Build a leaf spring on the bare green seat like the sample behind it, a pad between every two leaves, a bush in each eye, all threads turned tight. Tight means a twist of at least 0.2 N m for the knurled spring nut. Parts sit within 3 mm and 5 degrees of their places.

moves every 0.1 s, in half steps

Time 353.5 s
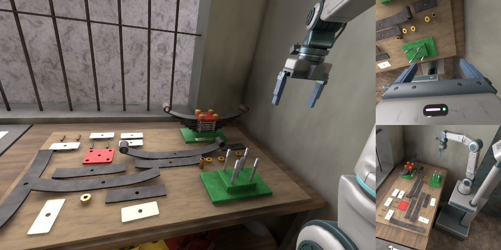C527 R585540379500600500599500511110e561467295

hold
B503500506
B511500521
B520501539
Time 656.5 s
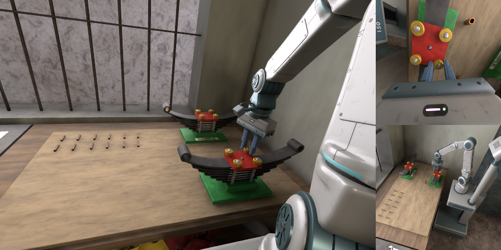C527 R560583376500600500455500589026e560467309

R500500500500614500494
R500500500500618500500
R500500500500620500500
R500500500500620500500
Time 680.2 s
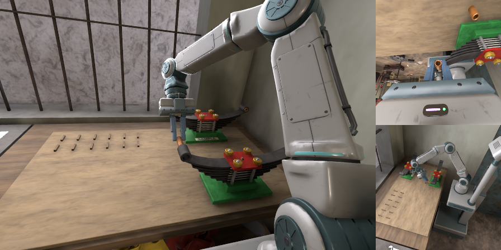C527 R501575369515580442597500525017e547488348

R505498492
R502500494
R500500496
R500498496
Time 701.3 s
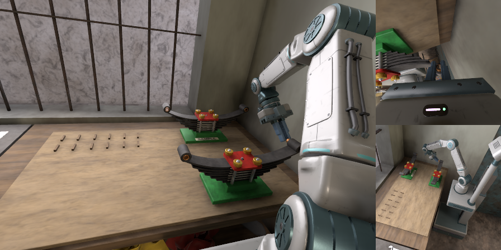C527 R600577389534570437594475523012e574492350

R508500477
R508500479
R505500484
hold
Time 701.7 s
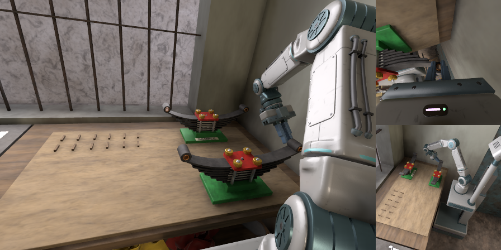C527 R600577387534570437594475523012e574490348

hold
R497500512
R491494533
R486476553
R483452561
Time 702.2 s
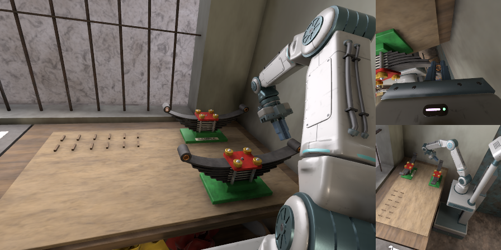C527 R599575393534569436594475523012e574494352

R481430563
R481422563498500500540
R481428557498500500540
R486442545500500500540
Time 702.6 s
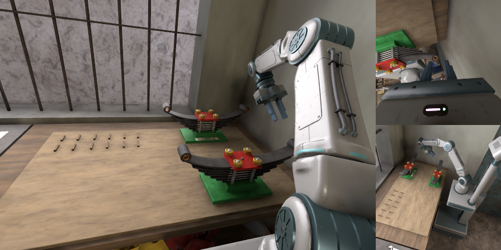C527 R596561405534569436594475523045e571499357

R494460530500500500540
R497474518500500498536e477512514
R497488510e477506508
Re486502503
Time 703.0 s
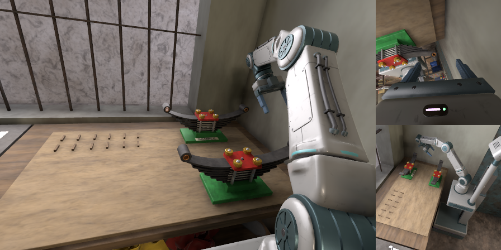C527 R594555410534569436594474523090e567501360

hold
hold
hold
hold
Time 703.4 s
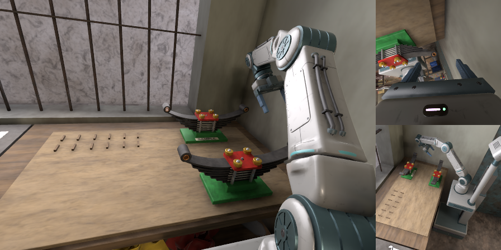C527 R594555410535569436594474523090e567502360

hold
hold
hold
hold
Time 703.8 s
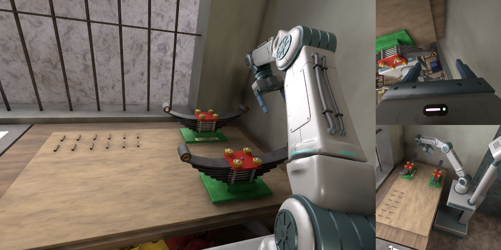C527 R594555410535569436594474523090e567501360

hold
hold
hold
hold
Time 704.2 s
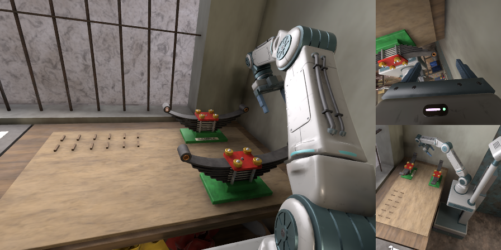C527 R594555410534569436594474523090e567501360

done
